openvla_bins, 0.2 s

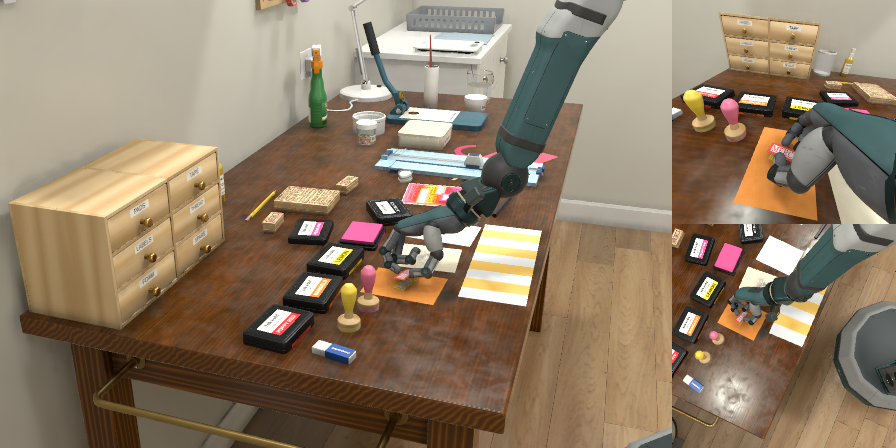R 111 89 1264, -30 95 -11, -84 -21 50, 7, tips 18 30 107, 18 60 108, 6 44 70. Camera 606, -1 -92 -40

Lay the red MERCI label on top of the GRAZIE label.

128 128 128 128 127 127 11 128 128 128 128 128 128 128 128 128
